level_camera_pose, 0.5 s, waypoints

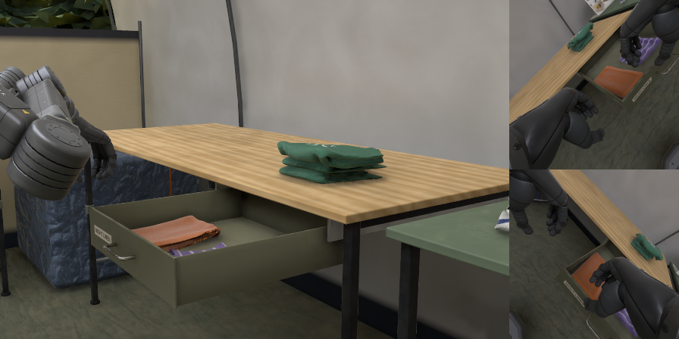R -361 232 1225, -1 100 6, 59 -5 80, 30, tips 15 24 124, 21 70 125, 4 70 125, -13 70 121, -28 72 109. L -459 232 1371, 7 100 -4, -97 5 -24, 31, tips 15 -24 124, 21 -70 125, 4 -70 125, -12 -70 122, -27 -72 109. Base. Camera 1062, 0 18 98, 100 0 0
R410558556499600506559495580030t500500500i500500500m500500500r500500500l500500500 L385558593507600496403505476031t500500500i500500500m500500500r500500500l500500500 B500500500

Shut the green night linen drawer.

R411558556498600507559496580031 L386558593506600496403505476031 B497507500
